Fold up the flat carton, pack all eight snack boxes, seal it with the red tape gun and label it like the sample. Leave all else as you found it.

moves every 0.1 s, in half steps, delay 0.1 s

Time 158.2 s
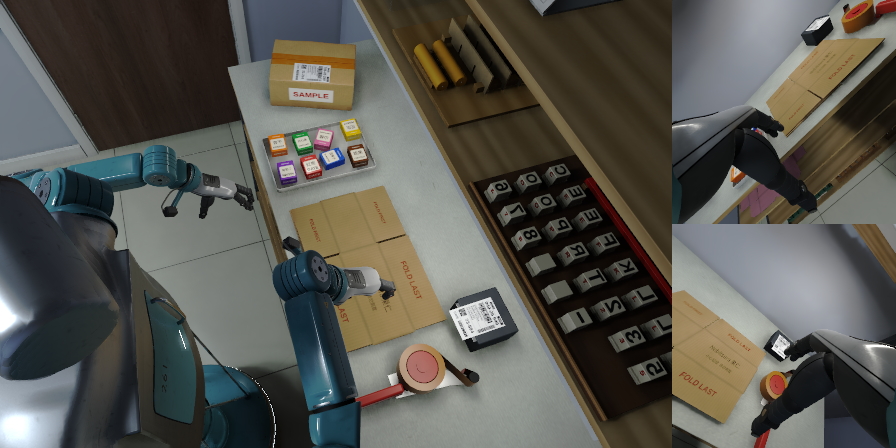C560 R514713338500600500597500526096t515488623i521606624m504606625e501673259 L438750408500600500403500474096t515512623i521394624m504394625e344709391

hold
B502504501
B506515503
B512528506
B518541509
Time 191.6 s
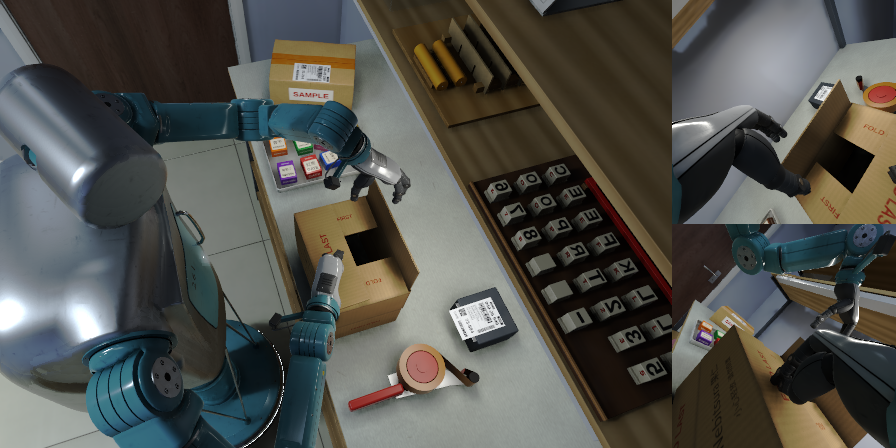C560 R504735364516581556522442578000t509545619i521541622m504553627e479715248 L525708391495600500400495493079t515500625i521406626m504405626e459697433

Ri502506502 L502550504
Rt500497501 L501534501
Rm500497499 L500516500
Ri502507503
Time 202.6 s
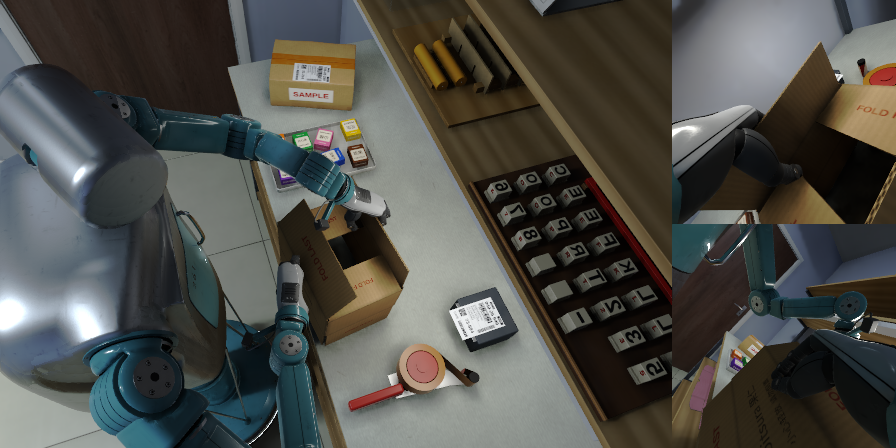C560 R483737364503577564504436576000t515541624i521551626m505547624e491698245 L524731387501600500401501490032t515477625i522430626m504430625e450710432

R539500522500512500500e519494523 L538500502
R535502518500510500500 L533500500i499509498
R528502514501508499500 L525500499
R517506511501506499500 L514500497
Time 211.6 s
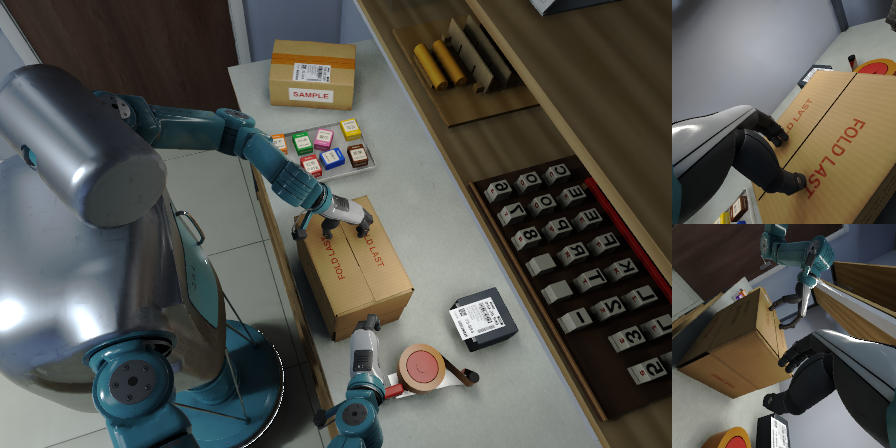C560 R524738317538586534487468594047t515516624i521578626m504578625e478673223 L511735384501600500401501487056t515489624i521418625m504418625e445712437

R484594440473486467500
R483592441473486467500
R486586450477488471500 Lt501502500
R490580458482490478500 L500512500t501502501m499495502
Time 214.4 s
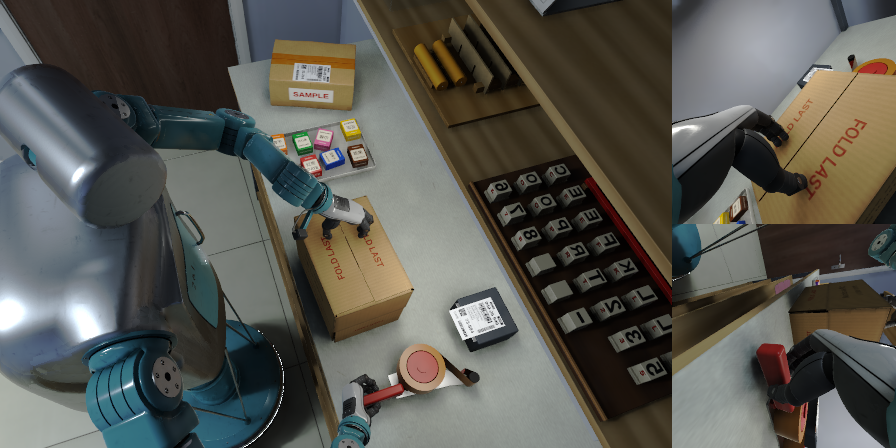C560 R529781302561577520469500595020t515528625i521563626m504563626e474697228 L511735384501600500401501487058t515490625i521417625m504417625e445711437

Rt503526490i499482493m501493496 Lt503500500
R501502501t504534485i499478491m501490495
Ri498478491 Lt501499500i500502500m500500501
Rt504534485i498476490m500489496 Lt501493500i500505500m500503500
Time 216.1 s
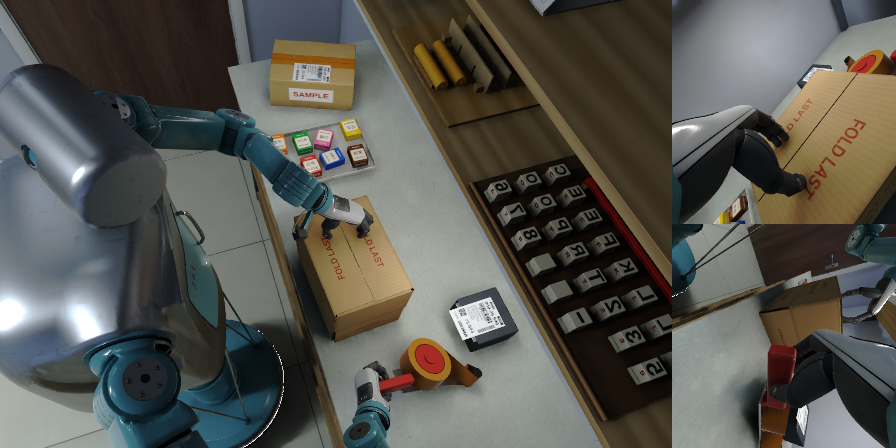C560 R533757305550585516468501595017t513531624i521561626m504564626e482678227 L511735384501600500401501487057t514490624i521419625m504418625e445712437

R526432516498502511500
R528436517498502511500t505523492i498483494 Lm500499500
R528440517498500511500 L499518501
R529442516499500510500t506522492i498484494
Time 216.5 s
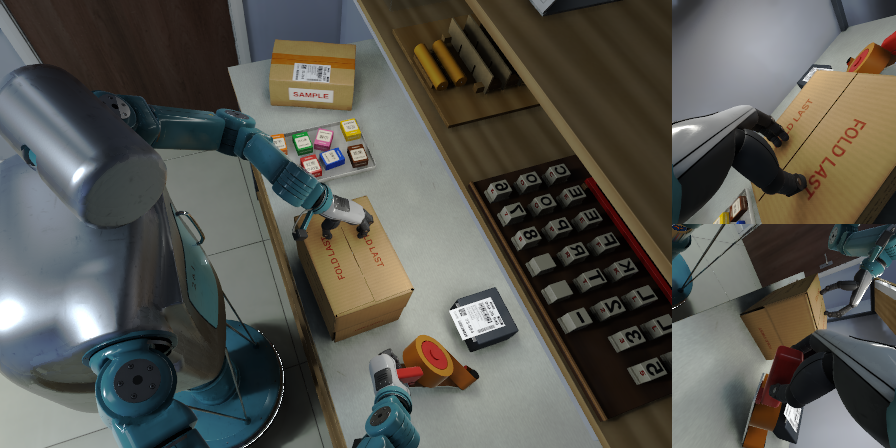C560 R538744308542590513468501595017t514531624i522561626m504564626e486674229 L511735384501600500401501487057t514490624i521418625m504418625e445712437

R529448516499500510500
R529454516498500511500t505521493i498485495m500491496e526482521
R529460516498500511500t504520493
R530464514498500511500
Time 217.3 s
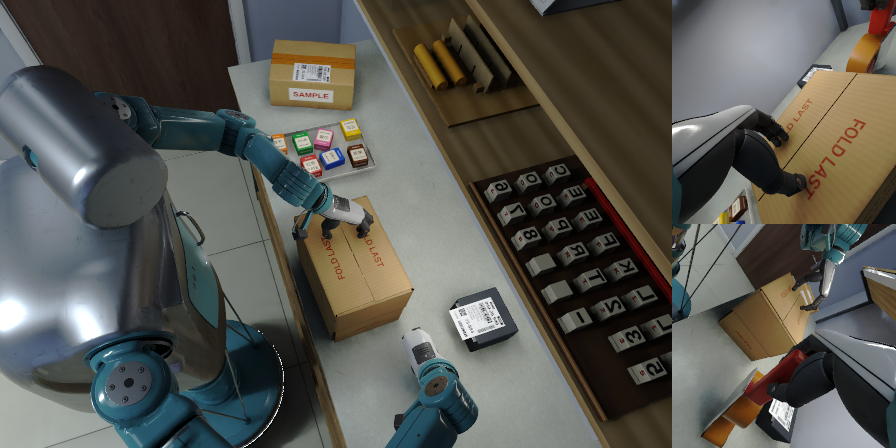C560 R549729314525597508471500596017t517530624i521562626m504563626e497670240 L511735384501600500401501487057t514490624i521418625m504417625e446712437

R543454515500546538500t501522492i500484494m501492496
R536446514500558535500
R522440509501564525500
R504434504501568514500e485454478
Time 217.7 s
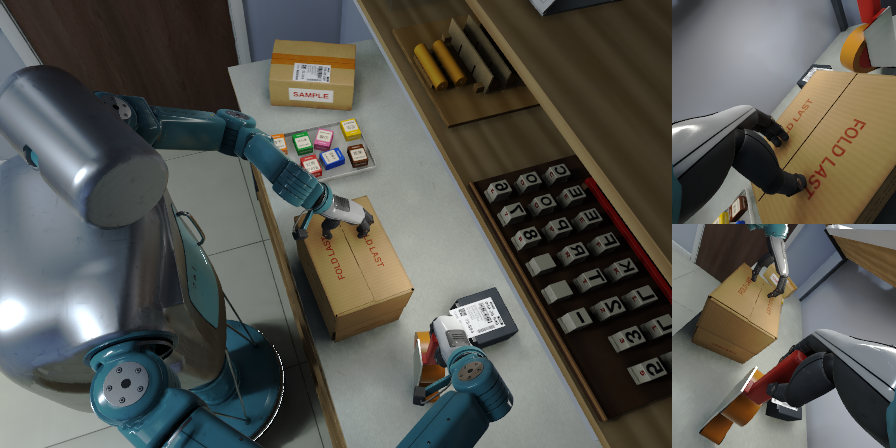C560 R555718316502600503510497599017t518530624i522561626m504562625e501665245 L511735384501600499401501487057t514490624i521418625m504418625e446712437

R493432502499568504500t500524491i498483493
R487430502499570501500m500492496
R487432502499572501500t500525491i498482493
R490430502499572501500m500491496
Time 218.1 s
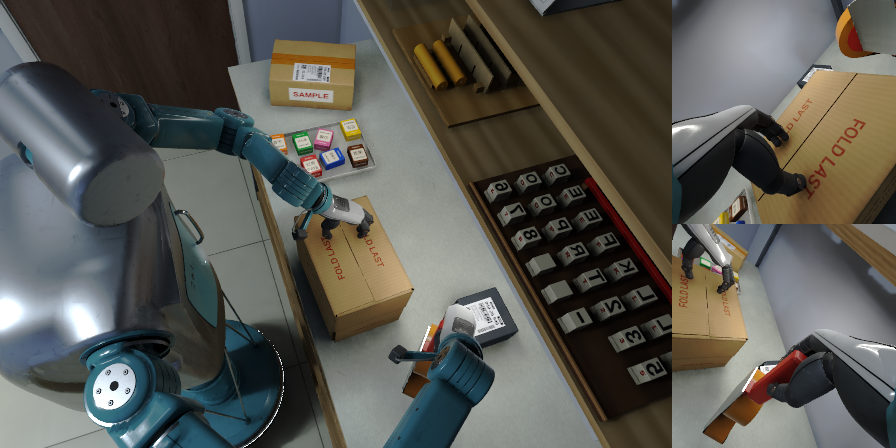C560 R553704317501600501557498582017t517530624i521561626m504562625e495656239 L511735384501600499401501487057t514489624i521418625m504417625e445711437

R490432502499570501500
R489436503500570500500e498456511
R489444503500572500500
R490458502501572501500
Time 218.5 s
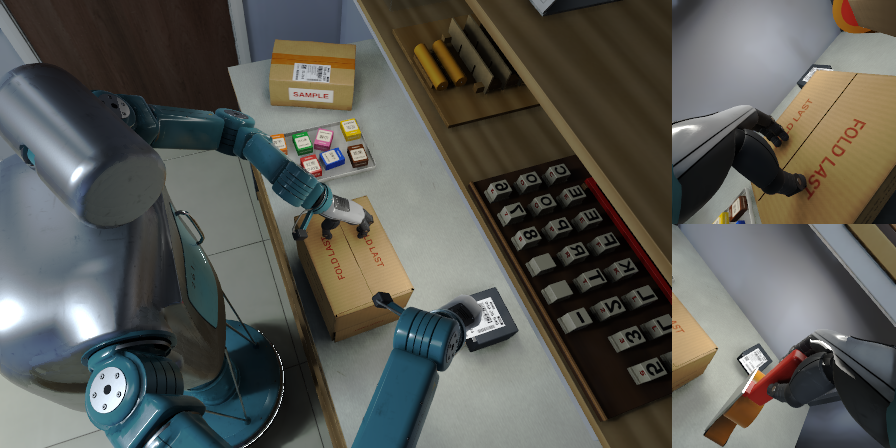C560 R550691317501600500590499544016t517530624i521561626m504562625e495647241 L511735384501600499401501487057t514489624i521418625m504417625e445712437

R490472502501572501500
R489486503499570501500
R489494503499570501500t500524491m501492497e519466550
R490498502500570500500e519470553
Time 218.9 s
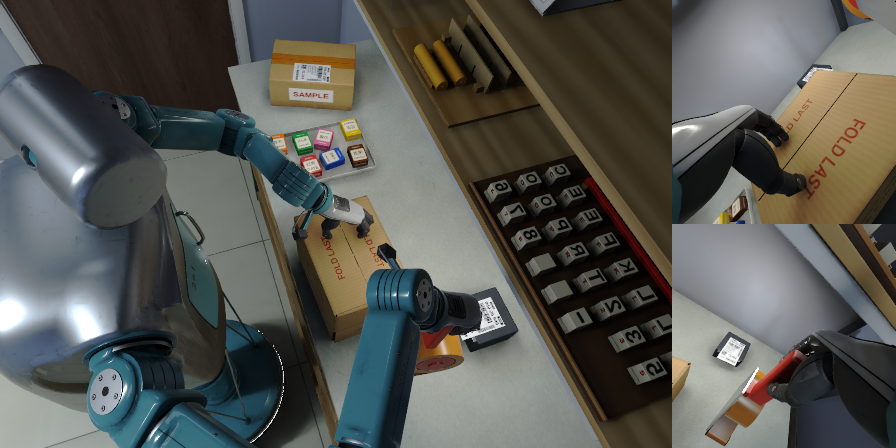C560 R547688317500600500600500494017t517530624i521561626m504562625e498641249 L511735384501600500401501487057t514490624i521418625m504417625e445712437

R490498502500570500500e520474556
R489500503500570500500e520478559
R489500503500572500500e518480563
R489500506500570500500e514478564
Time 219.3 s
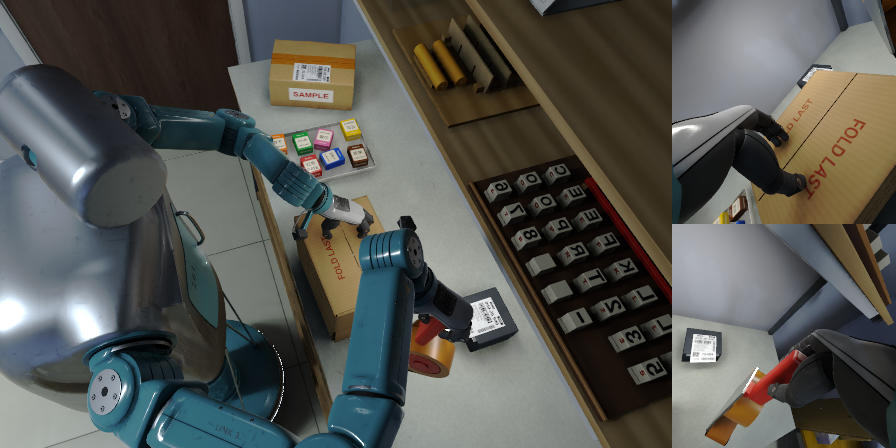C560 R545688317500600501584500446017t516530624i521561626m504563625e502636261 L511735384501600500401501487057t514490624i521418625m504417625e445712437

R488498513501568499500e506464573
R486498525503564497500e495448580
R486496530503556497500e492456577
R487496529501546496500e497478562
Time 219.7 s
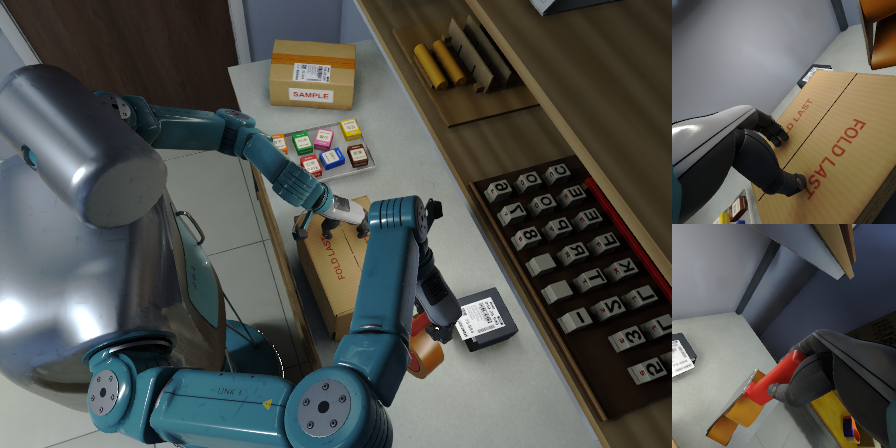C560 R542688322502600502551500414017t516530624i521561626m504563625e502628276 L511735384501600499401501487057t514490624i521418625m504417625e445712437

R492498520501532496500t500523492i499483494e502496540
R498500511e502500518
Re500500506
hold
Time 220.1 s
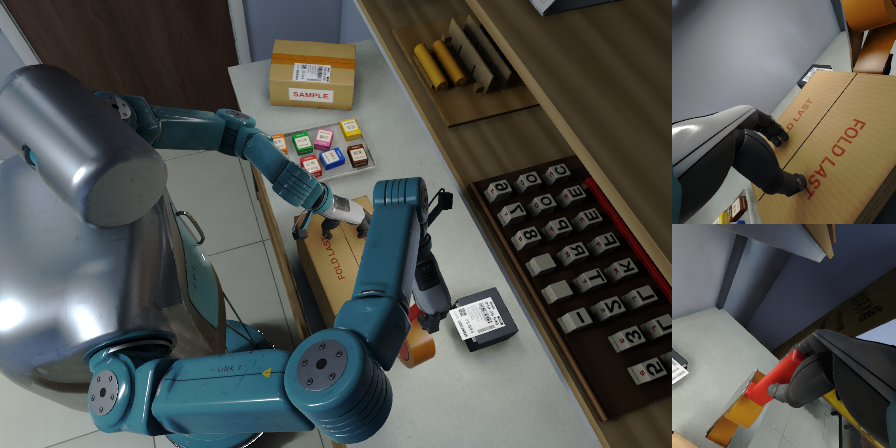C560 R541688324505600502538500408017t516530624i521561626m504563625e502628281 L511735384501600499401501487057t514490624i521418625m504417625e445712437

hold
R478488539506500503500t500522492i499485494e490478532
R455482576512500505500t500521493m500492497e484470550
R450482584514500502500e487478547
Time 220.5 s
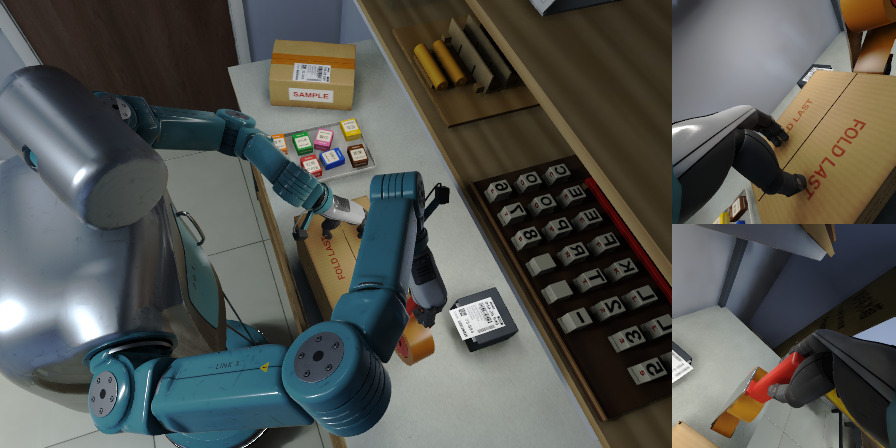C560 R536686332503600506538504408017t515529624i521560625m504562625e500624286 L511735384501600500401501487057t514490624i521418625m504417625e445712437

R458490567516500501500t501523492i500486495m500493497e493490534
R467496548511500499500i500488496e487484526
R473498538506500497500e482478529
R480496528i499485495e485482522
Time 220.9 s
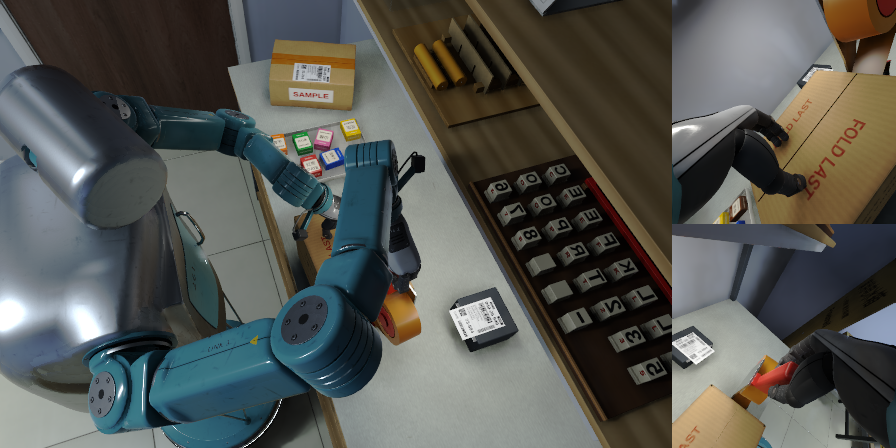C560 R529685343505599511538508408018t514529624i521561626m504563625e498621294 L511735384501600500401501487057t514490624i521418625m504417625e445712437

R489494517t502525491i499483494m501491497e492490509
R498494509504498501500t503526490i499481492m501489496
hold
hold
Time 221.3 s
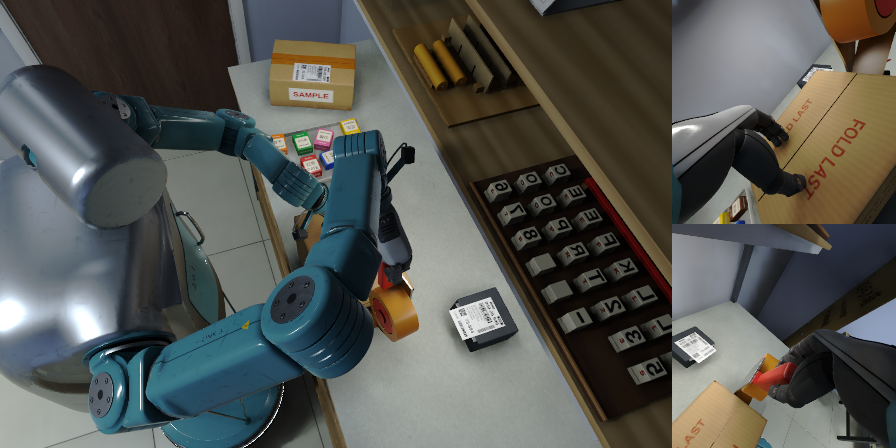C560 R527684345506599510538507408018t514530624i522562626m505564625e496619296 L511735384501600500401501487057t514490624i521418625m504417625e445712437

Rt503528489i498480492m500488496
R499496507504500501500t504530487i498478491m500487495
R490486532496500496500
R480476560485498492500 L499520501
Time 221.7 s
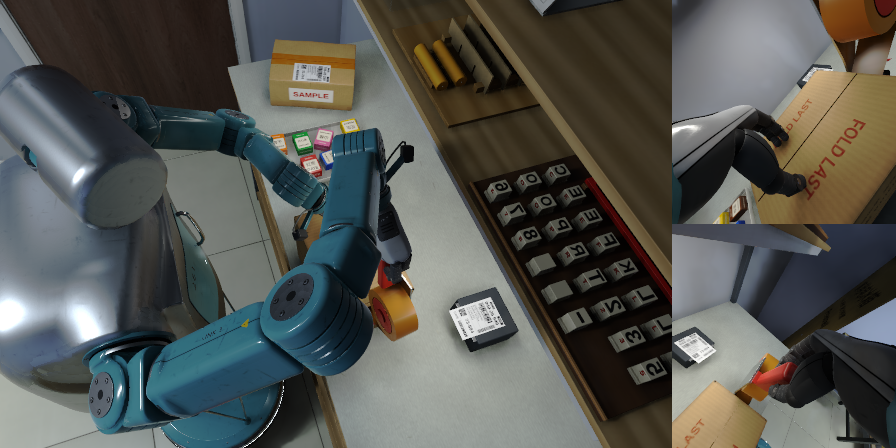C560 R526683347508599507538503408018t514530624i522562626m505564625e495619300 L511735384501600500401501487057t514490624i521418625m504417625e445712437

R474478576478498491500t504530487
R474486573477498490500e480528596
R480488558483500492500e485530573
R488484540491500495500e481512548
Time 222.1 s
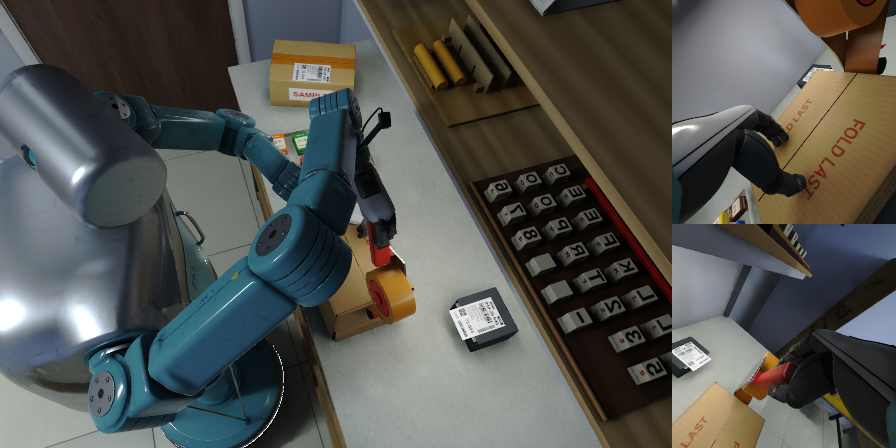C560 R521679359516598487538482409018t515530624i522562626m505564625e490623320 L511735384501600500401501487057t514490624i521418625m504417625e445712437

R490484532497498497500e475498534
R491490530500498500500e473496530
R486494542e471502538
R483498552506500503500e469508542
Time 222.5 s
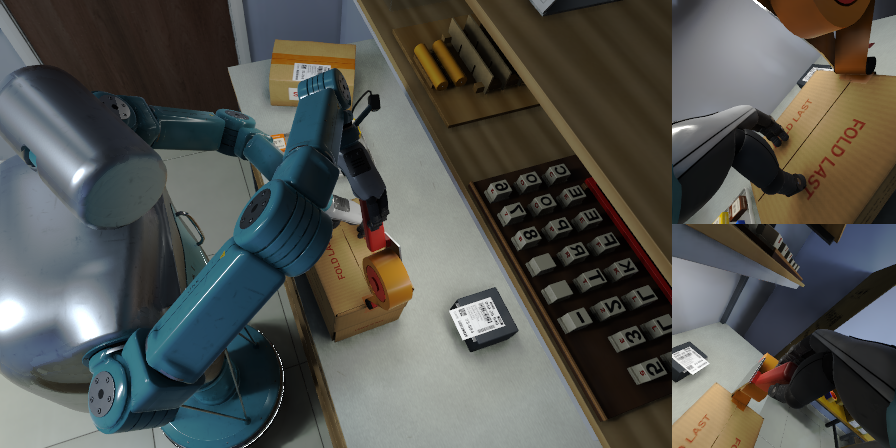C560 R518677366518597484538478410017t515530624i522561625m505563625e484624328 L511735384501600500401501487057t514490624i521418625m504417625e445712437

R489502536t504530488i498479492m500489496e482508529
R498504514e493502510
Rt504529489i498480492m500490496
hold
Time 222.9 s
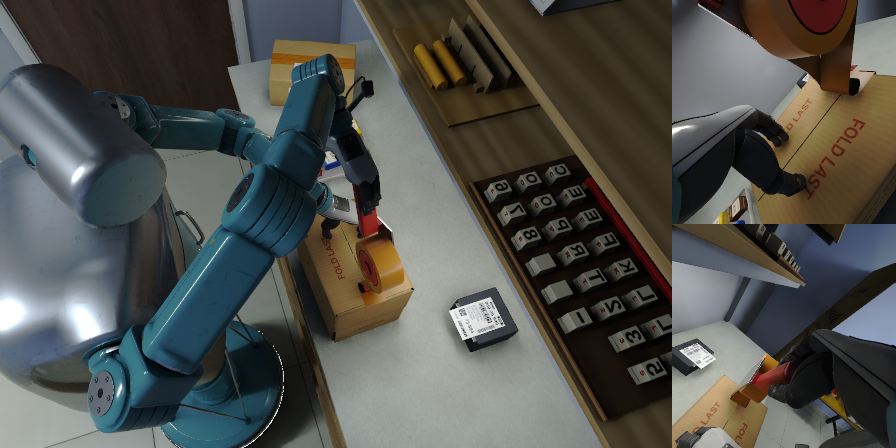C560 R516677371518597485538480410018t515530624i520561626m505563625e481625333 L511735384501600500401501487057t514489624i521418625m504417625e445712437

R505502494t504528490i500481493
R514490464506500503500t504527490m500491497e528482452
R525476428512500505500 L501516501
R537464403519500509500i498482493 L500504500
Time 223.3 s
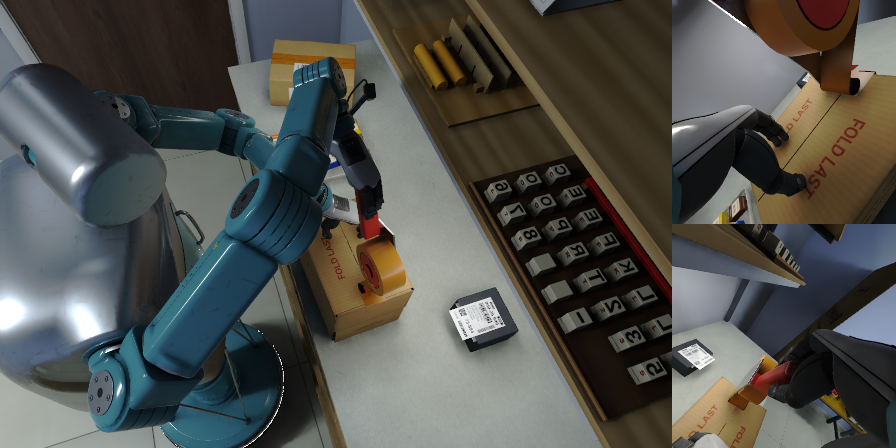C560 R519674364516598489538483409017t515530624i522561626m504563625e485621323 L511735384501600499401500487057t514490624i521418625m504417625e446712437

R540458406520496510500t504526490e520444380 L497488500
R526470456513470509500t504523492i498482493e501456419 L484470499
R510484512503442506500t503522492e495476461 L470460497501500496500t500496500i500505500m500504500
R502494545497428503500e501494482 L464472497501510484500t501484499i500512499m500508500
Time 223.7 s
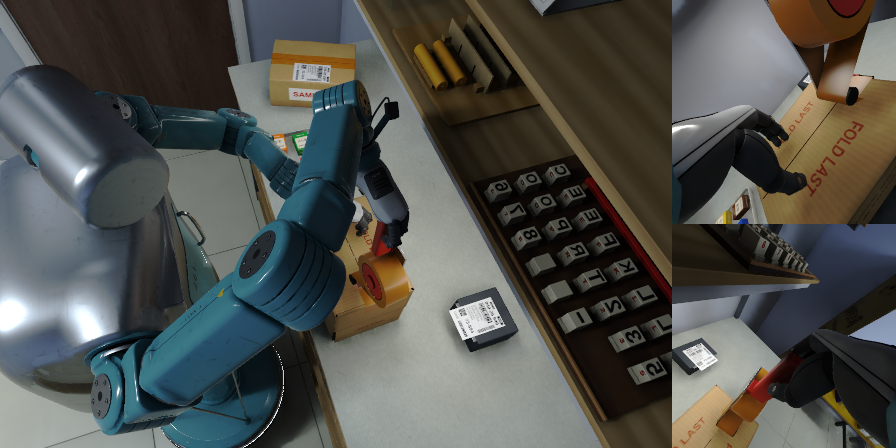C560 R524669354510599501557495418016t516531624i521562626m504562625e488613305 L508730383502600500401502487055t515488624i521418625m504417625e446711437

R504496549497426503500m500493497e505498480 L466484496499520472500t500495500i500504500m500504500
R504498547497424503500t502522492e509502476 L464492495498526463500t500496500i500505500m500505500
R502498545500424503500e513504471 L464492492498526460500t499499501i500503501m500504501
R502498545500424503500e517510472 L464492492497526462500m500504500
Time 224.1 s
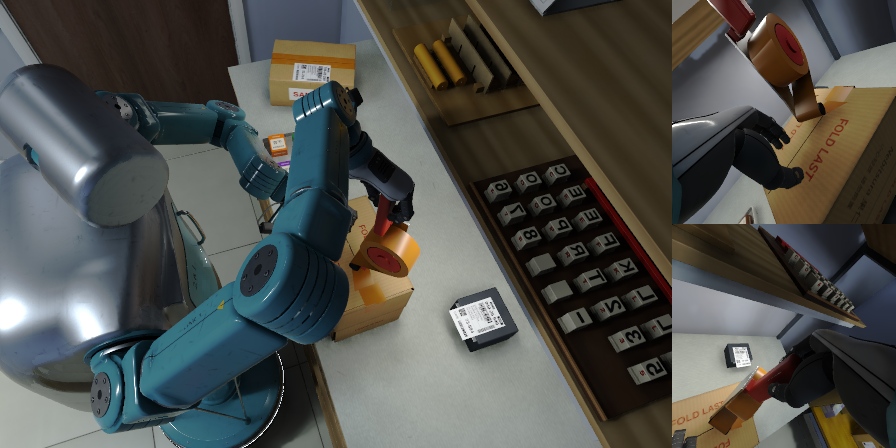C560 R525669365506600504592496461016t516531624i521562626m504562625e490613301 L501727382526597497403526503040t515480624i521426625m504424625e435713446

R504496547499426504500e520514472 L466494493498526463500t500497500i500504500m500505500
R506498546497426503500e523520475 L469510496498524466500t500495500i500506500m500505500
R504498547499426501500e526524478 L474522496497520473500t500495500i500506500m500505500
R494498551501424501500e526528483 L484518496498512485500i500505500m500505500
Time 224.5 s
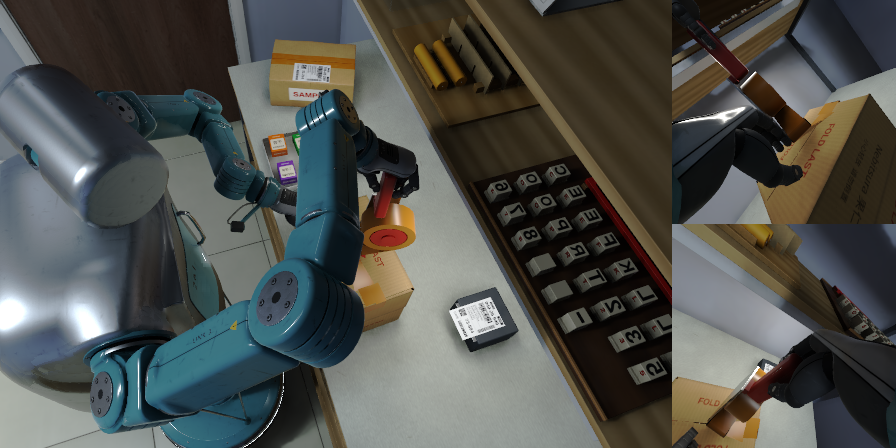C560 R525669375501600504599498514016t516531624i521562626m504562625e494617296 L496728381547588489414548518029t515476624i521433626m504430625e419714454

R483498555501424501500e525530490 Lt500496500i500506500m500505500
R469498561503424500500t501522492m501492496e523530499 Lt500495500i500506500m500505500
R455498567507426498500e520530508 Lt500495500i500506500m500505500
R447498570508426497500e519534518 Lt500495500i500506500m500505500
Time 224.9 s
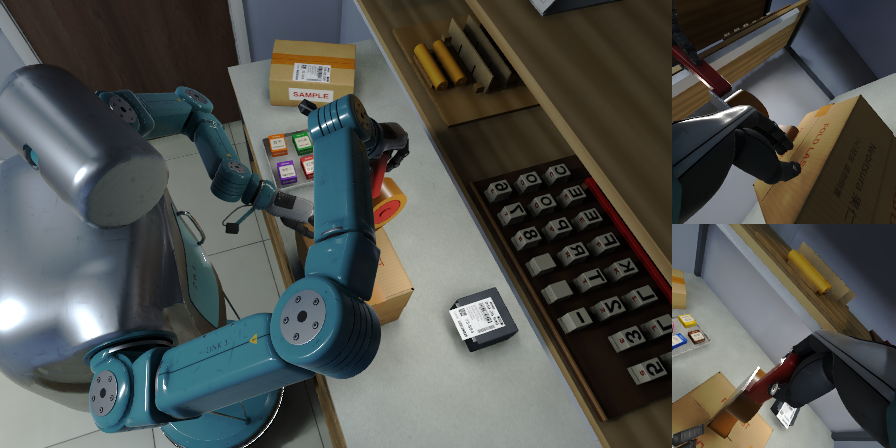C560 R519669388498600506577498564016t516531624i521562626m504562625e499623295 L495729380549587488416550520018t515470625i521439626m504436625e417714454

R444498571508424497500e521542527 Lt500495500i500506500m500505500
R444498571508424497500t501523492e519544539 Lt500495500i500506500m500505500
R445498572508424497500e515550552 Lt500495500i500506500m500505500
R445498572508426497500e509552565 Lt500495500i500505500m500505500
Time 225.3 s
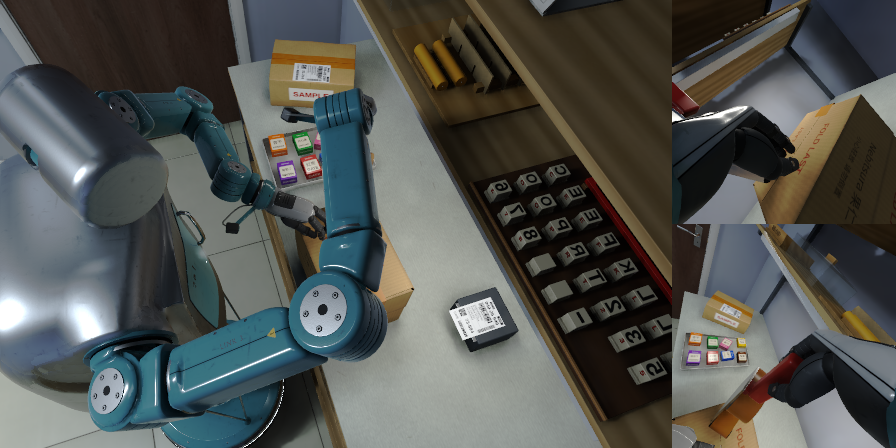C560 R507669403496599509532492594016t516531624i521562626m504562625e503633303 L495729380549587488416550520006t515465625i521446626m504442625e417714454

R445498572508426497500e501558576 L499504501t500495500m500505500
R447500570507424495500e484546588 L500516500t500495500m500505500
R448508569507426495500e467532592 L500530500t500495500m500505500
R457534556506442497500e468528576 L497530500t501485494i499510495m500505497
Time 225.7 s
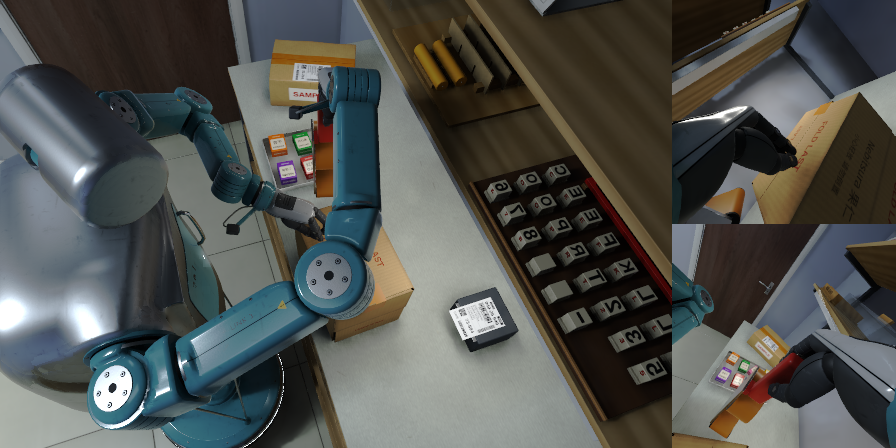C560 R496670418492599510479488597016t516531624i521562626m504562625e500642321 L495732380549587488416550520000t515460625i521448626m504448626e415715454

R472564537506460497500e485544546 L496524499t503473487i498519491m501508495
R488576516504480498500e502544518 L493520496t503473487m501508496
R497566503e511536499 L494518495t504478490i498516493m501506498
R501538499e510522492 L494514497t503488495i499511495m500503499
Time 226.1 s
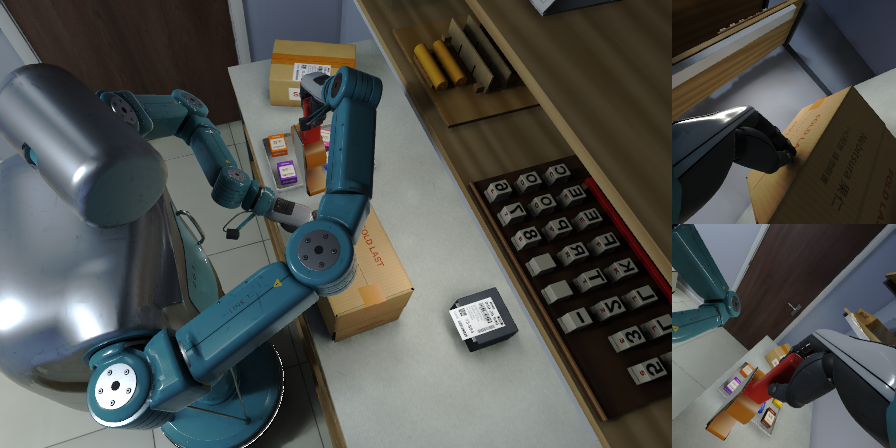C560 R492684423491599511461487591016t515531624i521562626m504563625e498651327 L494735380549586488416551520000t513453622i521448626m505449625e413716454

Re504504496 Lt502498499i500506498m499501500
Lt501504500i500502499m499499500
Lt502492495i499511495m499504498
Lt504479487i498520490m500508495
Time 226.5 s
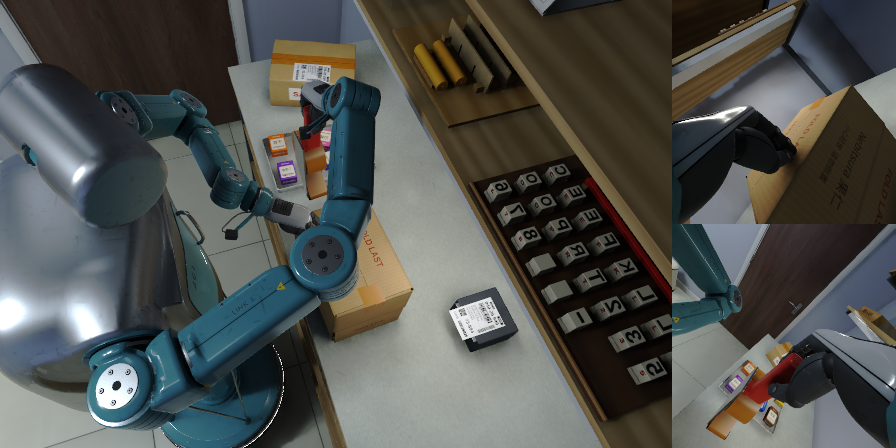C560 R492686423491599511462486591016t515531624i521562626m504563625e499651327 L494735380549586488416551520000t514453621i522448626m503448625e412716454

Lt505473483i497524487m501511494
R501496499 L500508497t505476486i497524488m502510495
Lt506481490i500521490m502508496
R500496500 Lt505485494i499517493m503506498
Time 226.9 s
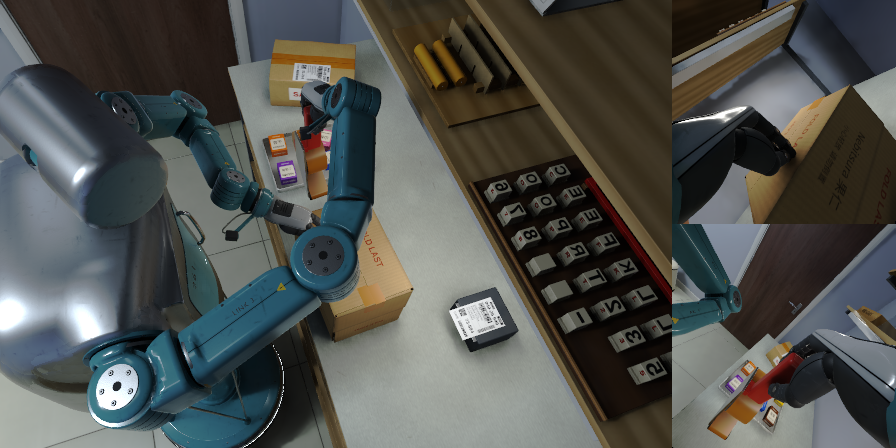C560 R492685423491599511462486591016t515531624i521562626m504563625e499651327 L494735380549586488416551520000t512451620i520452625m502449624e413717453

R500496500501500501500 Lt505489496i499513494m502505498
Lt505493498i500510496m502503499
Lt504498500i500507497m501502499
R509494484490500496500 L499510499t504500501i499504498
